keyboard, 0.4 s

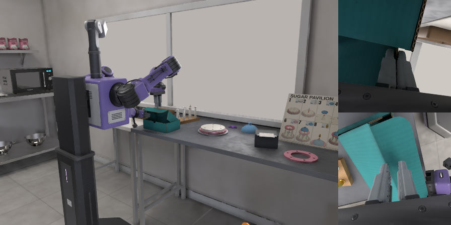R -81 323 1757, 2 100 3, -75 3 -66, 15. L -161 413 1849, 60 29 75, -79 4 61, 6. Base. Camera 505, 0 21 98, 100 2 0

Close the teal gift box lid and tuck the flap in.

R> a8 f2 w9 k2 q4 j1 L> x3
